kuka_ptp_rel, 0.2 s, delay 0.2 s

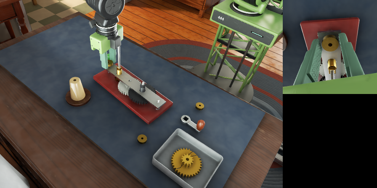R joints 7 44 94 0 41 -108, 907 -109 68, 0 0 -100, -98 -19 0, 33. Torso joints 583. Camera 1302 413 606, -51 -46 -73, -71 71 5

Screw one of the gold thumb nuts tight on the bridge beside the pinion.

PTP_REL {A1 0.00, A2 -0.01, A3 0.01, A4 0.00, A5 -0.02, A6 -15.85}
